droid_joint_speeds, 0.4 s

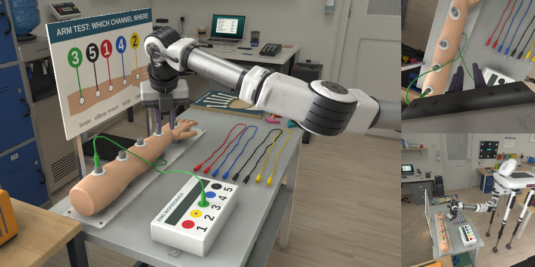R joints -55 100 79 52 77 95 47, 859 269 183, 18 -20 -96, -74 -68 1, 22. Torso joints 558. Base. Camera 349 920 540, 48 -77 -42, -85 -53 0

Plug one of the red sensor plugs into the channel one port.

[0.19, 0.08, 0.19, 0.15, 0.14, 0.22, 0.23, 0.80, 0.000, 0.000, 0.000, 0.000]
